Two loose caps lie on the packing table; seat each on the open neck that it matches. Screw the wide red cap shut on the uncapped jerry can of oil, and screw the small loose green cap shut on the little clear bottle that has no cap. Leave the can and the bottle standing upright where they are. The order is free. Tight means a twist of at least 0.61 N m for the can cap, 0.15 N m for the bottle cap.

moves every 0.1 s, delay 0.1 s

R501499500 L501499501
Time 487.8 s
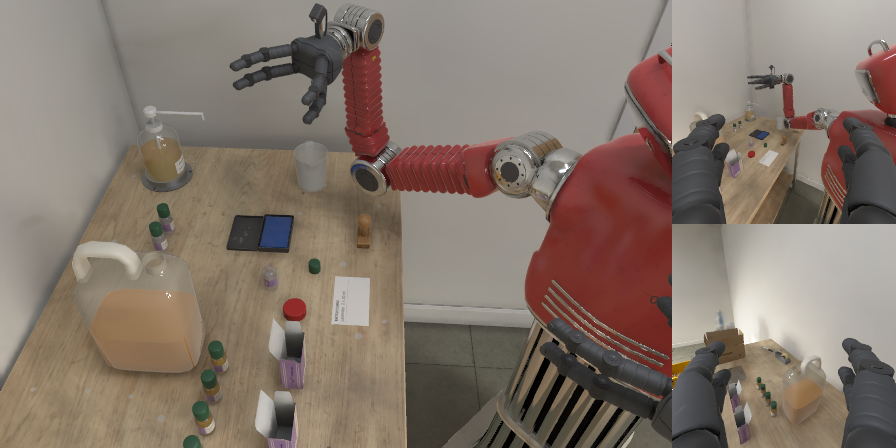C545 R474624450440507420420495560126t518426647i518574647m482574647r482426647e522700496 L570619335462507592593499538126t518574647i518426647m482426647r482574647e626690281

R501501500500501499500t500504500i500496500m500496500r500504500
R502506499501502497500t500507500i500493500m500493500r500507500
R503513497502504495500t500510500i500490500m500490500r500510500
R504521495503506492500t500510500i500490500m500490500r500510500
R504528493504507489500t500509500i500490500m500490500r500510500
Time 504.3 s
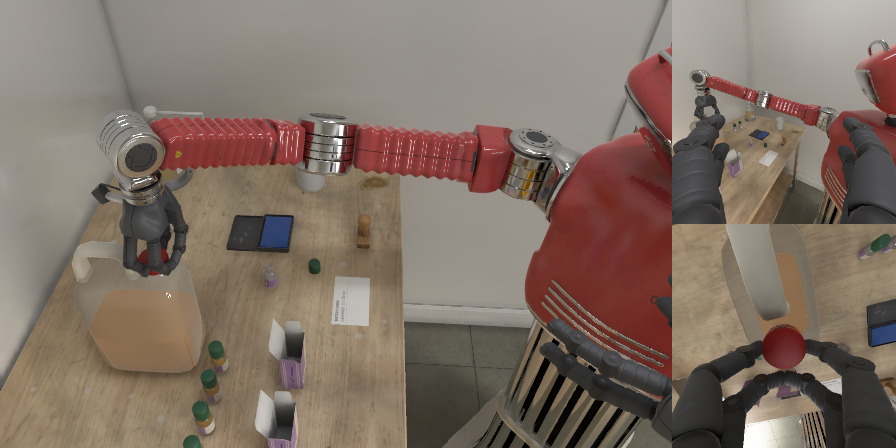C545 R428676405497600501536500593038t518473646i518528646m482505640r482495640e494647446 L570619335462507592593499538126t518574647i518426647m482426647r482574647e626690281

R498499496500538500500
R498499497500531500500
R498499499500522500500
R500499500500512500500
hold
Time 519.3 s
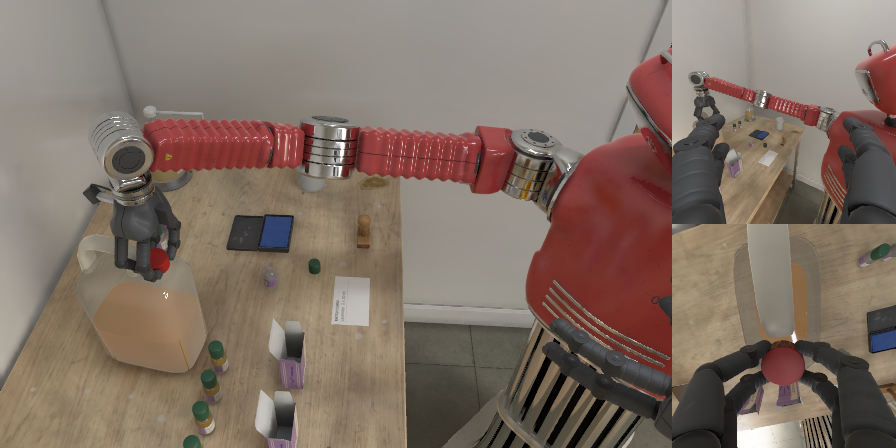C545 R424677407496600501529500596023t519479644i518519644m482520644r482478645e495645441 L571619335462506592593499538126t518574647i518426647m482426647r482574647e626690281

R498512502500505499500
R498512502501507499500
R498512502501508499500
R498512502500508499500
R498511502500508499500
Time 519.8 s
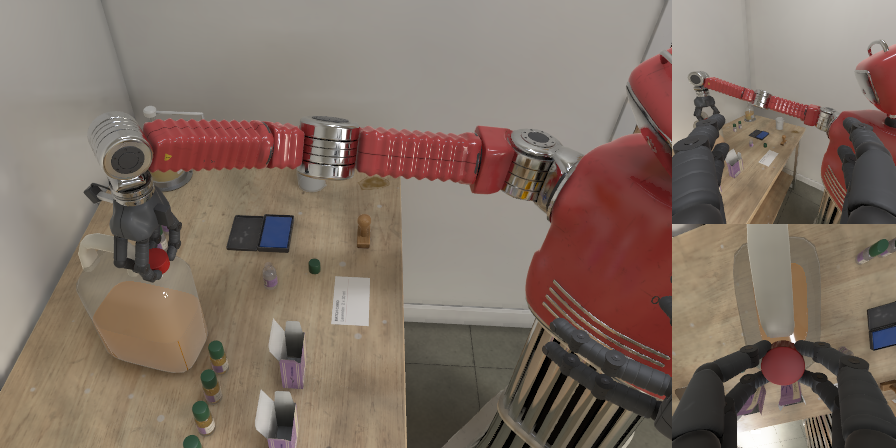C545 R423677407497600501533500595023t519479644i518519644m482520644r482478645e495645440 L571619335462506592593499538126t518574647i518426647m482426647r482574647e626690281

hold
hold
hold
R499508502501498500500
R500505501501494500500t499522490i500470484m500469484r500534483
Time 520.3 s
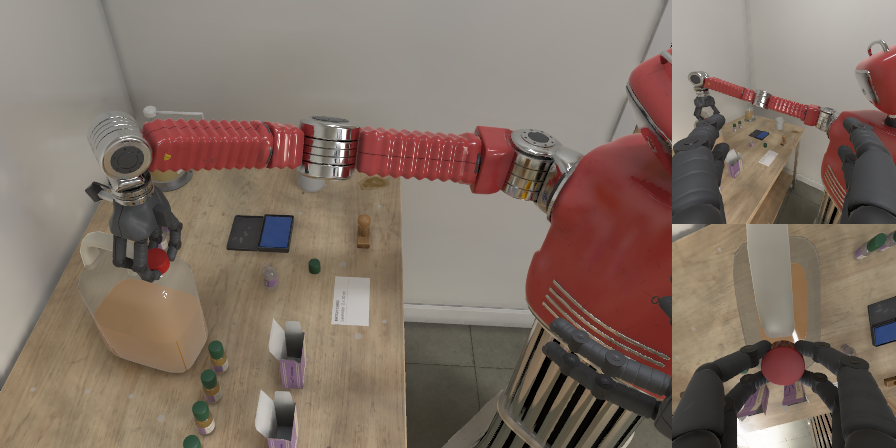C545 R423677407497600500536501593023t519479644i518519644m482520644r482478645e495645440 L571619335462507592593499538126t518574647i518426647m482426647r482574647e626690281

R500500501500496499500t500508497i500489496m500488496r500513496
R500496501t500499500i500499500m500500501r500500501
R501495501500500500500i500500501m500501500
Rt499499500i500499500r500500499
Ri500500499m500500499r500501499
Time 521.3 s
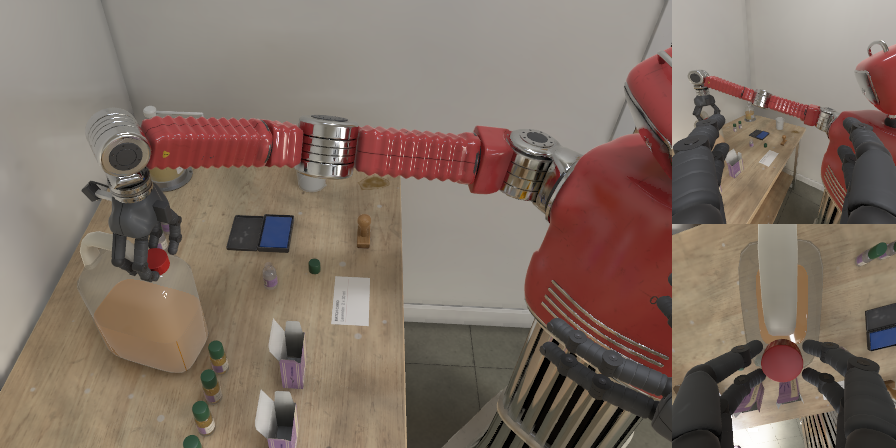C545 R424676407497600501530500595048t519467646i518531645m482531646r482468646e495644440 L570619335462507592593499538126t518574647i518426647m482426647r482574647e626690281

R500497500t500500501i500500501m500499501r500501501
R501493500t500511498i500484497m500484497r500517497
R505488500t500501500i500499500m500500501r500501500
R512485501t500503500i500497500m500497500r500503500
R521484501t500499501i500504502m500505502r500495502
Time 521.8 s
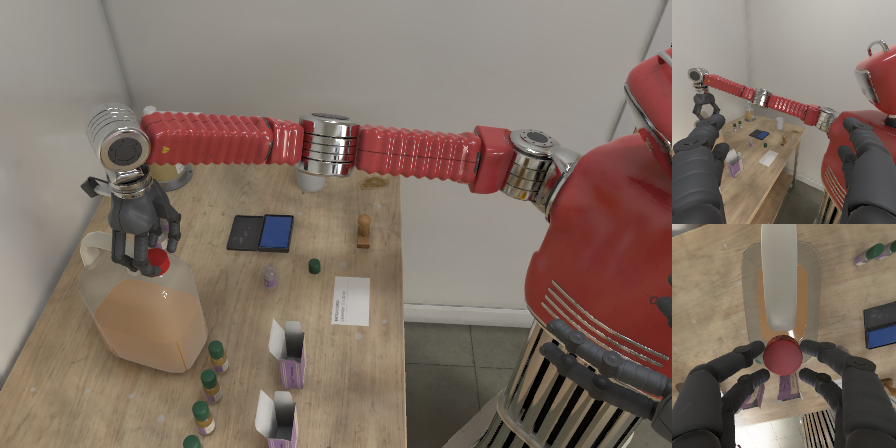C545 R425673406497600501530500595040t518470646i518527646m482527646r482473646e495643440 L570619335462507592593499538126t518574647i518426647m482426647r482574647e626690281

R530486500i500502501r500498501e500503535
R536492502500498500500e502501542
R540500506500496500500m500501500e504506545
R540508511500492500500e506509545
R536514518501488499500e509507545
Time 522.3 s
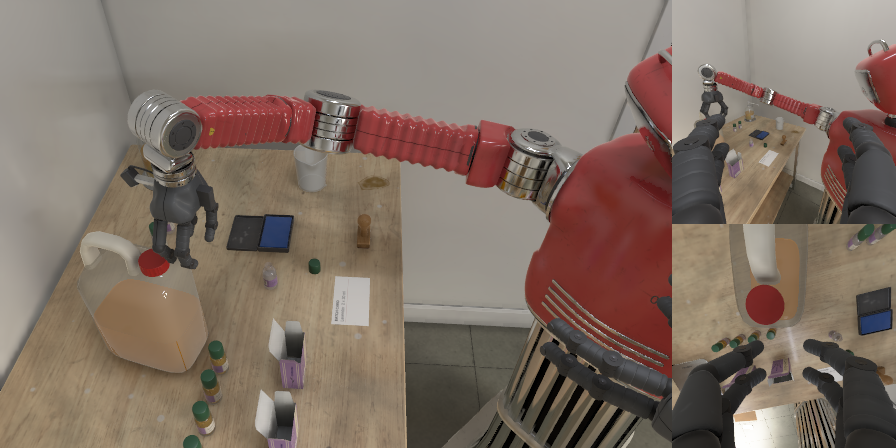C545 R442670408496600501525500597043t518470647i518530647m482530647r482470647e495644459 L570619335462507592593499538126t518574647i518426647m482426647r482574647e626690281

R531518523501485499500e511504543
R528522526501483500500e513507542
R526525528501482500500e515512541
R525525528501482500500e516513538
R525525528502482500500e519513538
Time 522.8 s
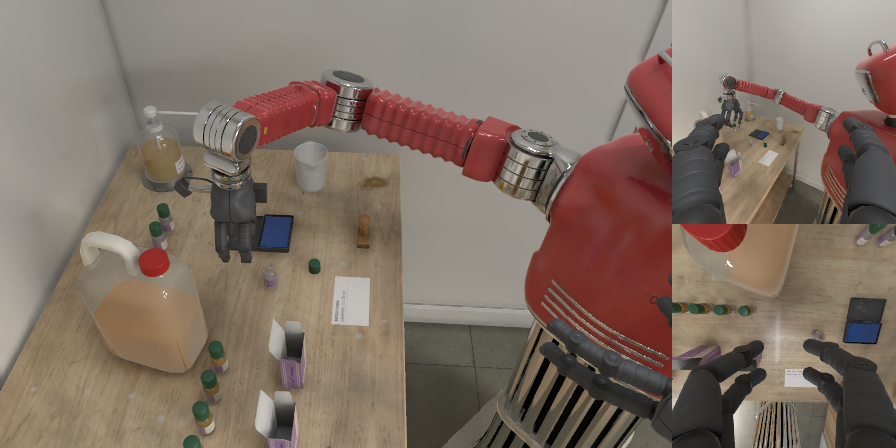C545 R458681421494600502496497600043t518470647i518530647m482530647r482470647e502649483 L570619335462507592593499538126t518574647i518426647m482426647r482574647e626690281

R526524528502482501500
R526524528502481501500
R525524528501481500500
R524524528501482500500
R524524527502482501500
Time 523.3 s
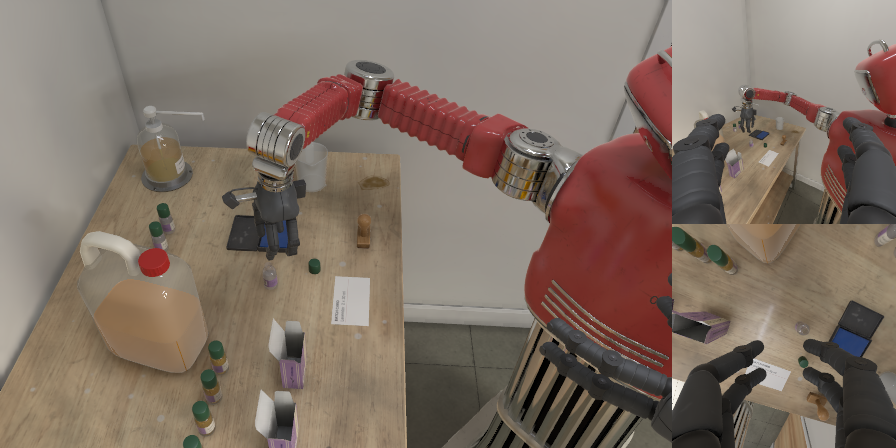C545 R471696436491600503461494592043t518470647i518530647m482530647r482470647e514655502 L570619335462507592593499538126t518574647i518426647m482426647r482574647e626690281

R525523527502482501500
R525524528502482501500
R525524528501482501500
R525524528501482500500
R523522526502483500500
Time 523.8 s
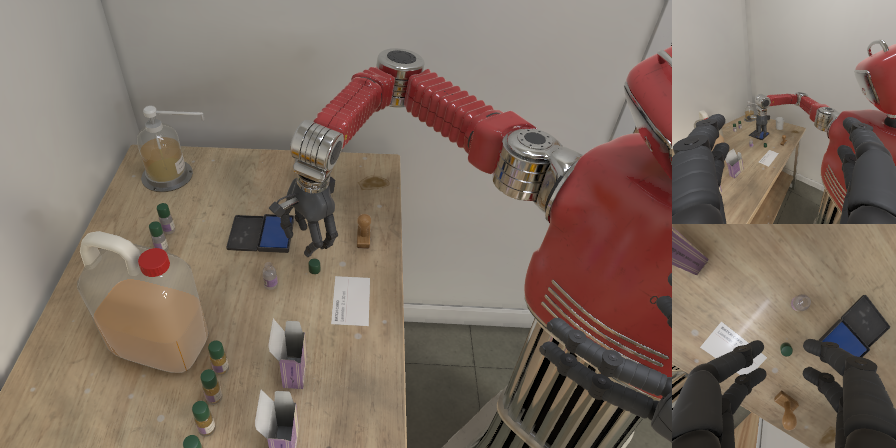C545 R485709451488599502433490573043t518470647i518530647m482530647r482470647e531658519 L570619335462507592593499538126t518574647i518426647m482426647r482574647e626690281

R521520523502485501500
R516515518501488501500e527504514
R511510513500492500500e519504508
R507506508500495500500
hold
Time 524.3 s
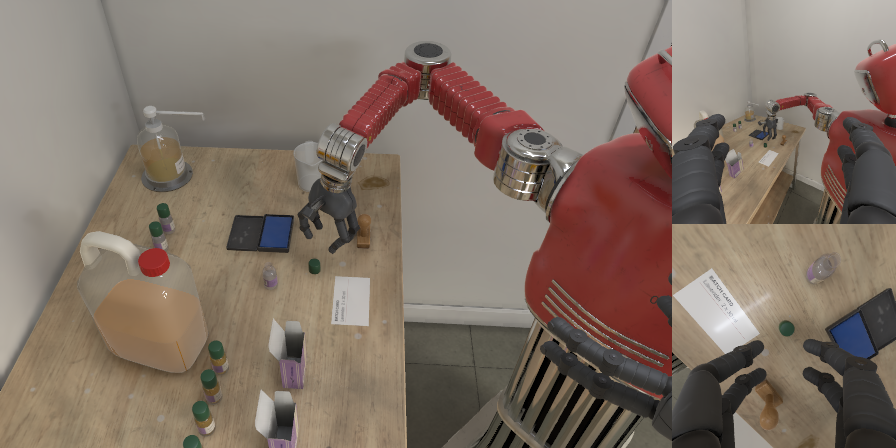C545 R493719461486599501418488556043t518470647i518530647m482530647r482470647e547659528 L570619335462507592593499538126t518574647i518426647m482426647r482574647e626690281

hold
hold
R498504500500500498500
R495509500500500496500
R492516501499500494500
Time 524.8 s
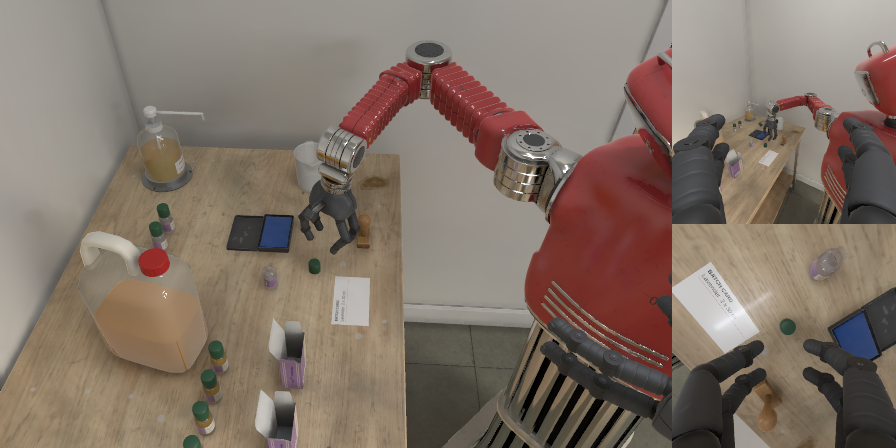C545 R493720461488599502417489555043t518470647i518530647m482530647r482470647e548659528 L570619335462507592593499538126t518574647i518426647m482426647r482574647e625690281

R491521501499500493500
R492524501499500493500
R494523500499500494500
R496518500
R499513501t500502500i500498500m500498500r500502500
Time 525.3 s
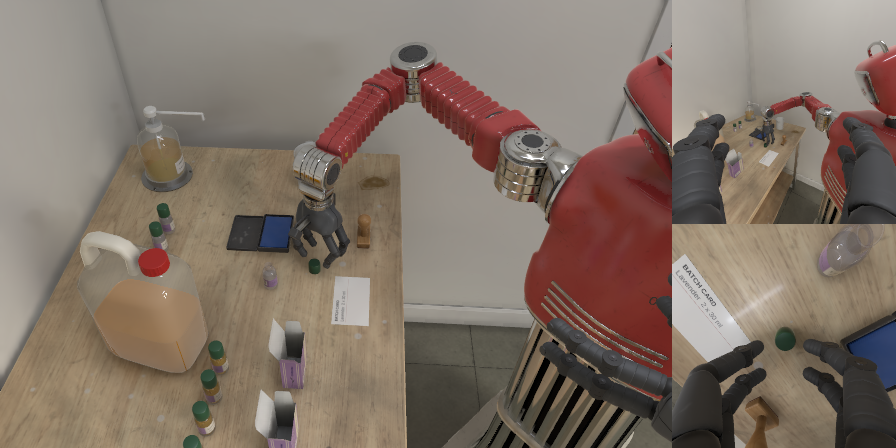C545 R489733461500600500416500555043t518470647i518530647m482530647r482470647e540658524 L570619335462507592592499538126t518574647i518426647m482426647r482574647e626690281

R501508500t500505500i500494500m500494500r500506500
R501504500t500508500i500491500m500491500r500509500
R500501500t500510500i500489500m500489500r500511500
Rt500511500i500489500m500489500r500511500
Rt500509498i500487496m500487496r500513496
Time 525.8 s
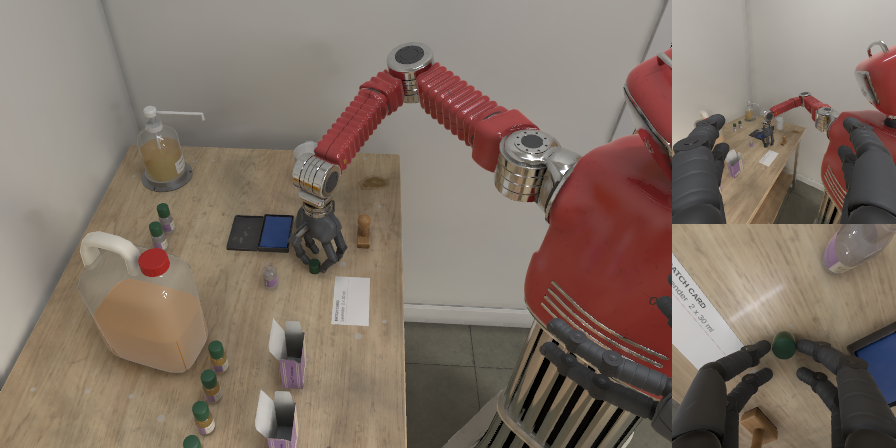C545 R489736461500600500416500555025t518480647i518521647m482521647r482480647e539658524 L570619335462507592593499538126t518574647i518426647m482426647r482574647e626690281

Rt500520490i500469484m500471485r500529485
Rt500531481i500455469m500460472r500540472
Rt500533480i500454468m500467476r500533475
Rt500535480i500453468m500468478r500532477
hold
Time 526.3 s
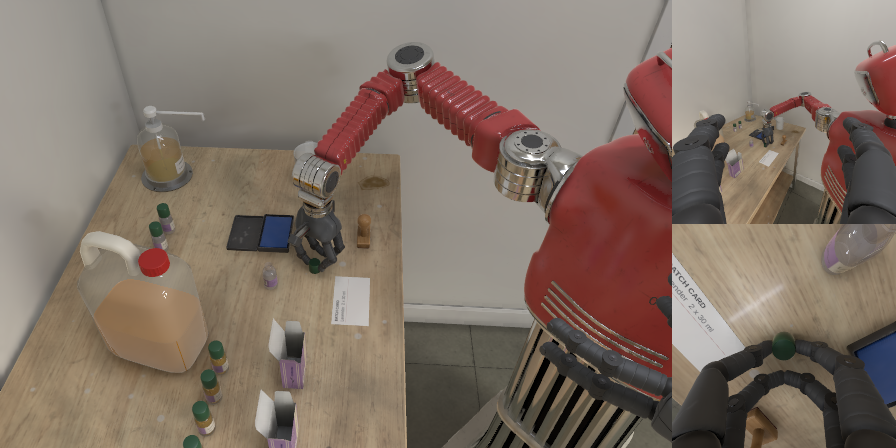C545 R489736461500600500416500555019t518483645i518518646m482505640r482495640e539658524 L570619335462507592593499538126t518574647i518426647m482426647r482574647e626690281

hold
R500495501m500468477
R499489501
R498482500500499500500
R497476500500498500500e501504501
R495471500500497500500
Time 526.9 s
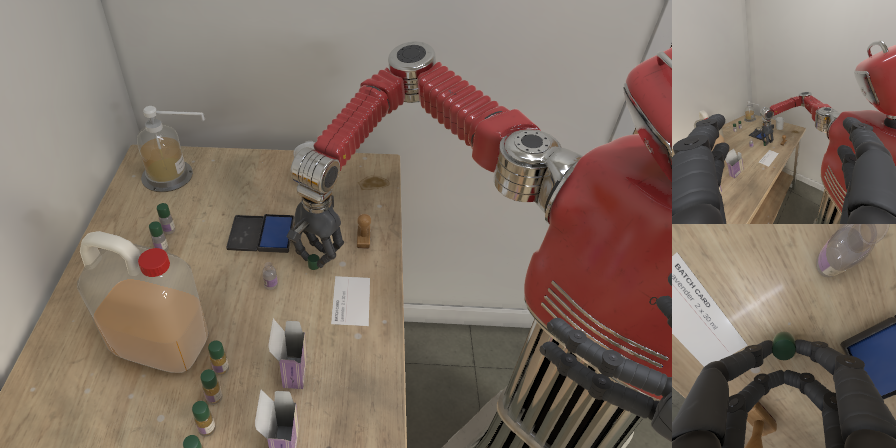C545 R489732461500600500416500554019t519483645i518518646m482504641r482495641e540658524 L570619335462507592593499538126t518574647i518426647m482426647r482574647e625690281

R493468500500496500500
R492472500500493499500
R490479500500491500500
R487485500500487500500
R485491500500485500500
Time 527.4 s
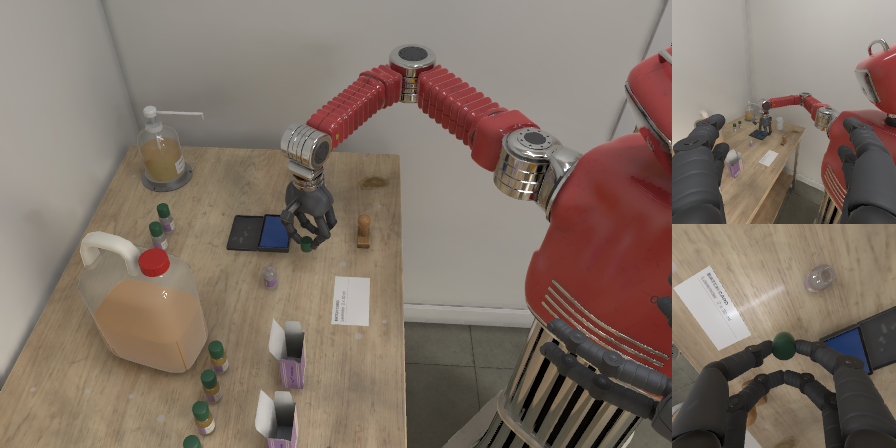C545 R484718461500600500411500545019t519483645i518518646m482504641r482495641e538658523 L570619335462507592593499538126t518574647i518426647m482426647r482574647e626690281

R484495500500483500500
R484497500500483500500
R486497500500485500500
R488497501500487501500
R491497501500491501500
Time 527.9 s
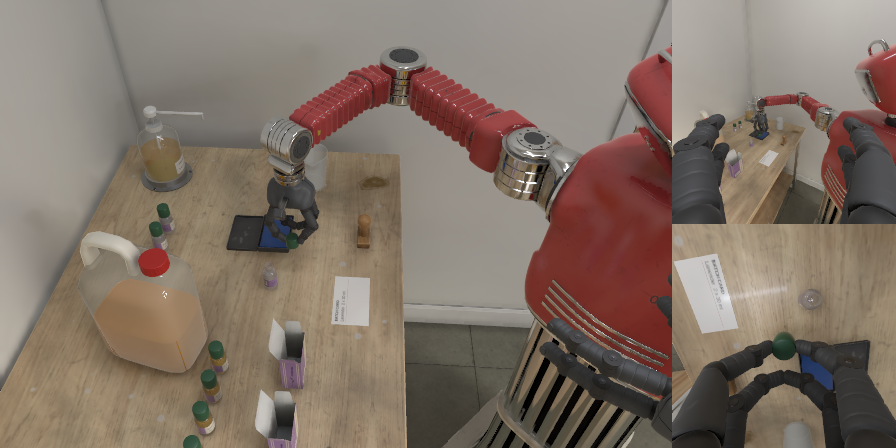C545 R476715461501600500401501516019t519483645i518518646m482504641r482495641e533658520 L570619335462507592593499538126t518574647i518426647m482426647r482574647e626690281

R495498500500494500500
R498499500
hold
hold
R498499497
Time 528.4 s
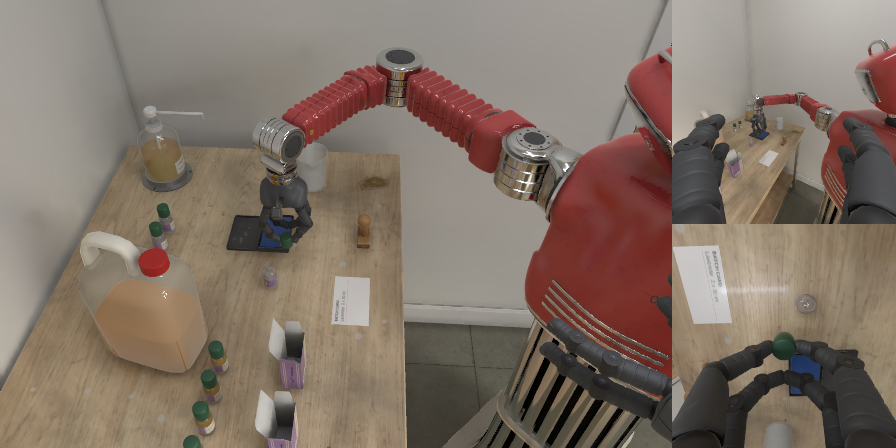C545 R473715461500600500400500506019t519483645i518518646m482504641r482495641e531658519 L570619335462507592593499538126t518574647i518426647m482426647r482574647e626690281

R494500493
R489502488
R485503484
R485504483
R487506485500499501500
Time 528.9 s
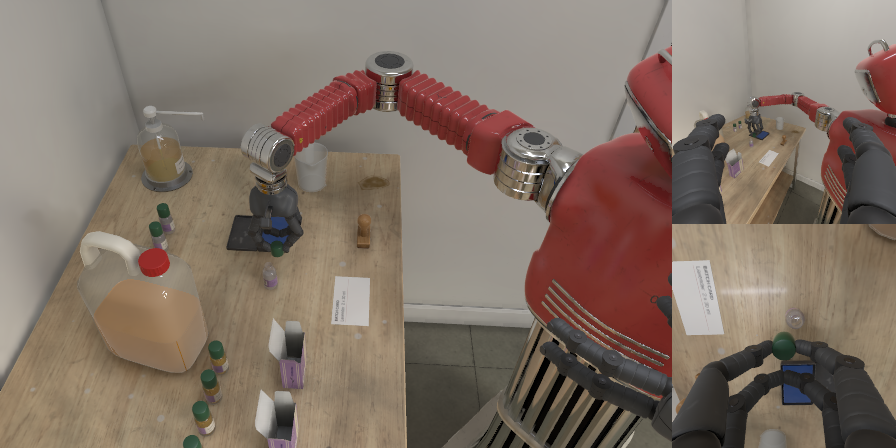C545 R467716455501600500400501506019t519483645i518518646m482504641r482495641e526658514 L570619335462507592593499538126t518574647i518426647m482426647r482574647e626690281

R491508490
R495508495
R498509498500500500500
R500510500
R501508501
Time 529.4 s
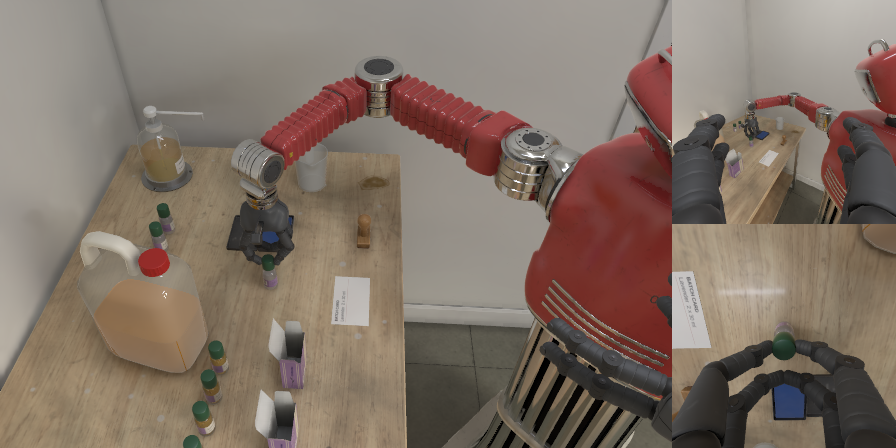C545 R464722451500600500400500505019t519483645i518518646m482504641r482495641e521658510 L570619335462507592593499538126t518574647i518426647m482426647r482574647e626690281

R501506501
R501507501
hold
R501507501
hold
hold
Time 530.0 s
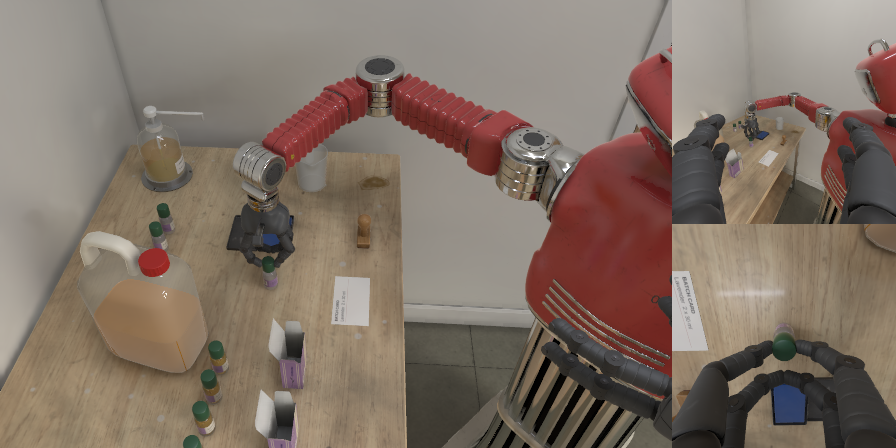C545 R464723451499600499400499506019t518483645i518518646m482504641r482495641e521658510 L571619335462507592593499538126t518574647i518426647m482426647r482574647e626690281

R502507500501509499500
R504507500501520499500
R505507499502532499500
R506507498502540499500
R506507497501543499500
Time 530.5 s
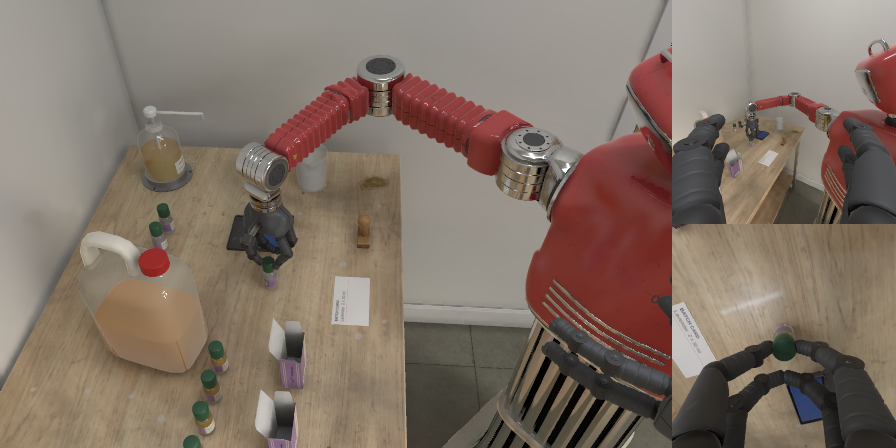C545 R465723451499600499406500533019t518483645i518518646m482504641r482495641e521658511 L571619335462507592593499538126t518574647i518426647m482426647r482574647e626690281

R506507497501545499500
R505507496501545499500
R504507495501545499500
R504507494501546498500
R503507494500546498500
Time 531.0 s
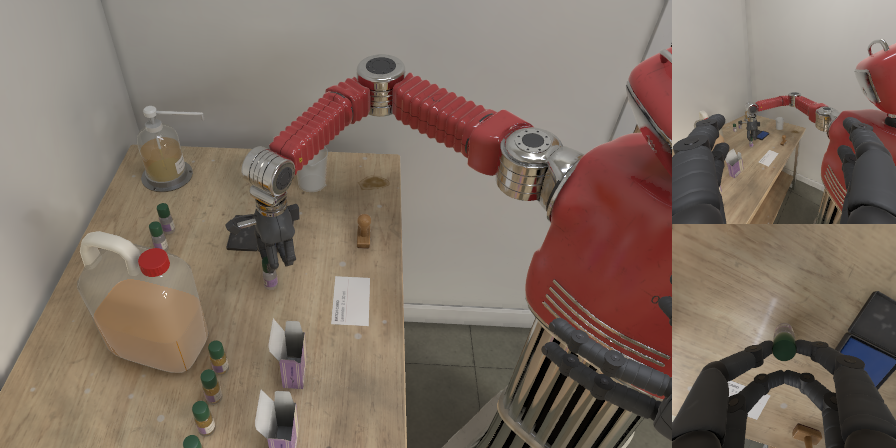C545 R468723448498600499469500595019t518483645i518518646m482504641r482495641e521658511 L571619335462507592593499538126t518574647i518426647m482426647r482574647e626690281

R501507494500544498500
R500507494501544498500
R499507494501545498500
R498507495500545498500
R498507496499544499500
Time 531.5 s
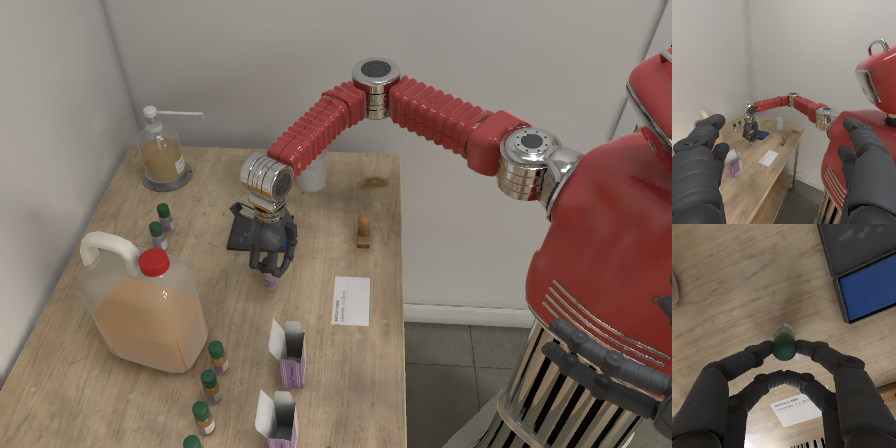C545 R467723444499600500550500587019t519483645i518518646m482504641r482495641e519658508 L571619335462507592593499538126t518574647i518426647m482426647r482574647e626690281

R497507496499545499500
R496507497500545498500
R495508498500545498500
R495508499499545498500
R495507500499545499500
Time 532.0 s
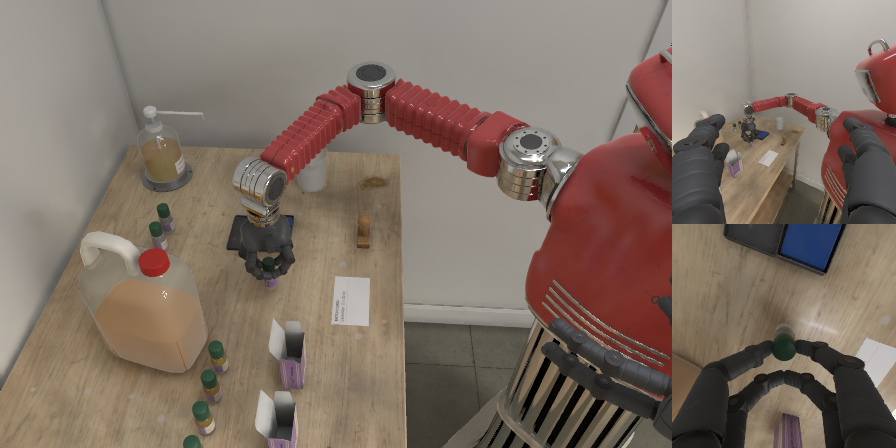C545 R464723442499600501598501521019t519483645i518518645m482504641r482495641e516659505 L571619335462507592593499538126t518574647i518426647m482426647r482574647e626690281

R495508501499545499500
R495508502499546499500
R495508503499546499500
R495508504499546499500 L498500501t500498500i500502500m500502500r500498500
R496508505499544500500 L496503504500499500500t500495500i500505500m500505500r500495500
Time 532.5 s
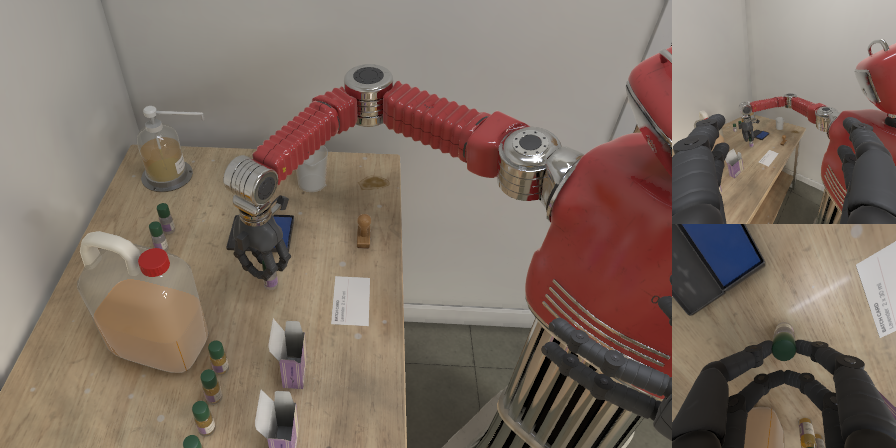C545 R461723443500600501580501441019t519483645i518518645m482504641r482495641e515660504 L571619335462507592593499538126t518574647i518426647m482426647r482574647e626690281

R497508506499545500500 L493507509500498500500t500492500i500508500m500508500r500492500
R498508506499546500500 L488513515500497500500t500490500i500510500m500510500r500490500
R499508507500544500500 L483519521500495500500t500490500i500511500m500511500r500489500
R500508506500536500500 L478526527501494501500t500492500i500511500m500511500r500489500
R500508504500526500500 L478526527501493501500t500494500i500511500m500511500r500489500
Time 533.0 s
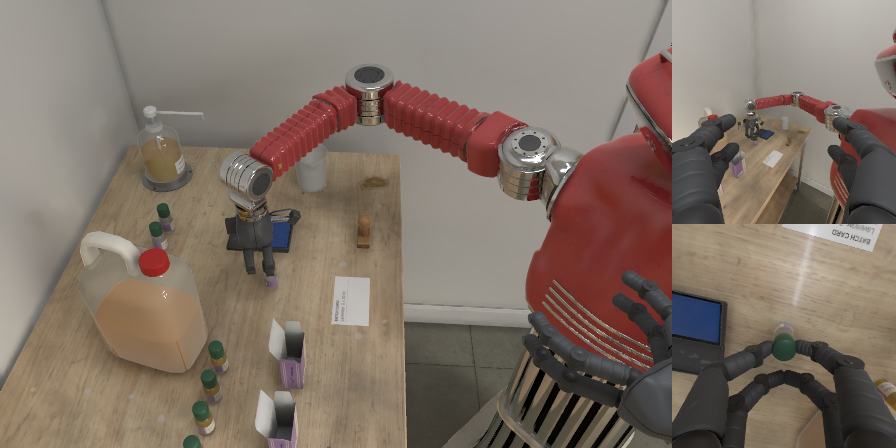C545 R459724446500600501518500402019t518483645i518518645m482504641r482495641e515660504 L565625341458506590590499543108t518562647i518438647m482438647r482562647e626695283

R500508502500515501500 L485517518t500495500i500511500m500511500r500489500
R501507501 Lt500494500i500511500m500511500r500489500
Lt500493500i500511500m500511500r500489500
R500508500500500500500 Lt500492500i500511500m500511500r500489500
Lt500492500i500510500m500510500r500490500
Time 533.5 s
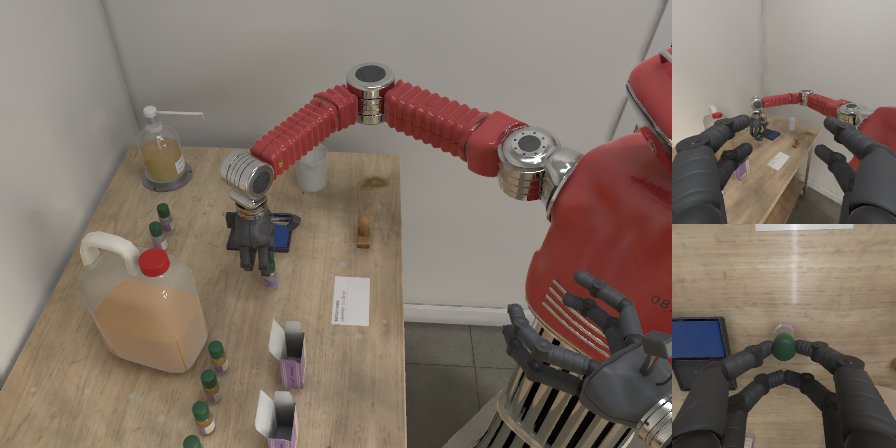C545 R459724447500600500494500400019t519483645i518518645m482504641r482495641e516659505 L559633348452505588588499548082t518552647i518454647m482454647r482546647e626701287

Lt500491500i500505500m500505500r500495500
Lt500491500i500503500m500503500r500497500
Lt500492500
L498499501t500493499i500515497m500515497r500485497
L497499501t500499500i500501500m500501500r500499500
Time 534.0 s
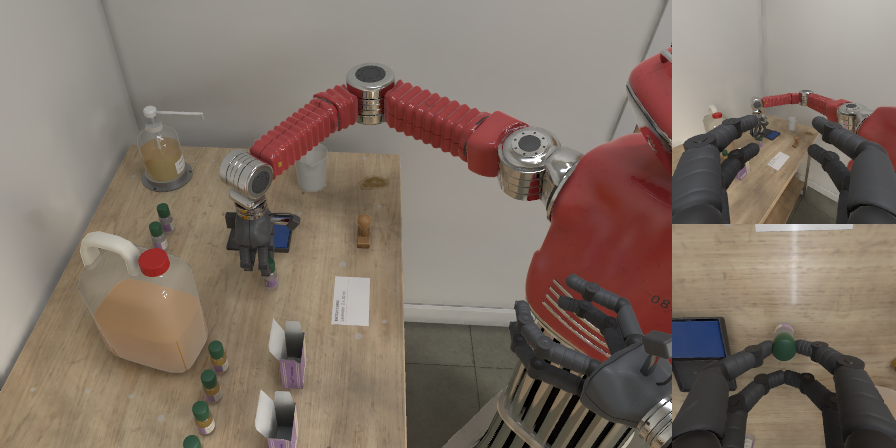C545 R459724447501600500494500400019t519483645i518518645m482504641r482495641e516659505 L559633348452505588588499548058t518538647i518463647m482463647r482537647e626701287

Lt500496499i500504499m500504499r500496499
Lt500501500i500494501m500494501r500506501
Lt500500501
Lt500501501
R501505501 Li500498500m500498500r500502500
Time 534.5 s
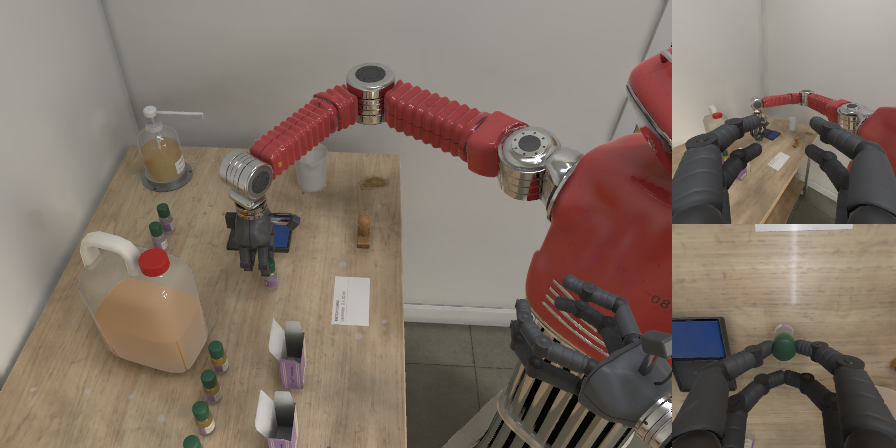C545 R459724447501600500494500400019t519483645i518518645m482504641r482495641e516659505 L559633349452505588588499548055t518536647i518466646m482466646r482534646e626701287

R500500501
R500496500500497501500 Lt500500499
R500492499500492501500
R501485498500483501500 L496505507500498500500
R502478496500473500500 L485519519500495501500
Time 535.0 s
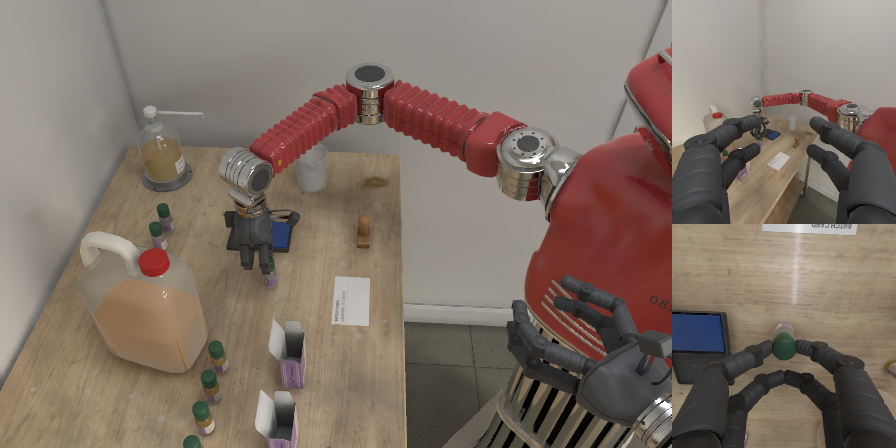C545 R459722447500600500500500400019t519483645i518518646m482504641r482495641e516659505 L558633349452505588588499548056t518536646i518464646m482464646r482536646e625701287

R502473495500465500500 L478528528500493501500
R502468495500459500500 L476531531501492501500
R505464494500456500500 L476532531501492501500
R508463492500456500500 L477531530500492500500
R511461490500455500500 L476532531500492500500
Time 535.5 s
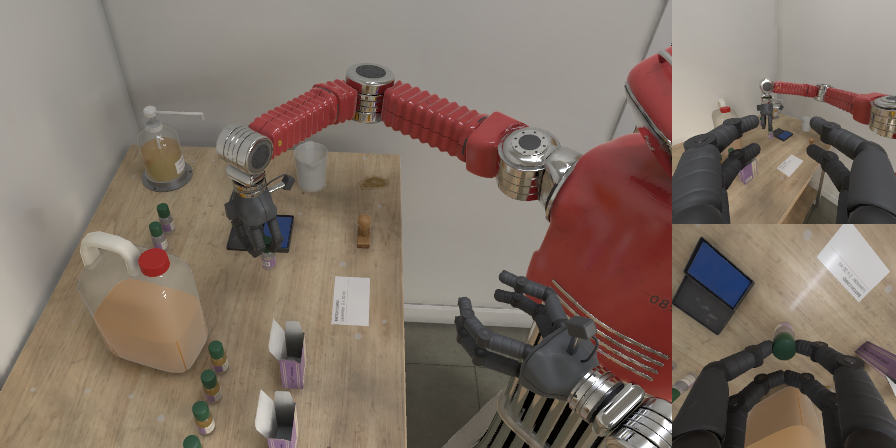C545 R460707444500600500562500421019t519483645i518518646m482504641r482495641e515658504 L547647362442504581581500558056t518536646i518464646m482464646r482536646e625711294

R513463489500457500500 L476531529500492501500
R517464486500456500500 L477532528501492501500e498525530
R521465483500455500500 L477533529501492501500e498526534
R524470481501457500500 L477532529500491500500e499524535
R527475479501457499500 L477532529500491500500e501522537
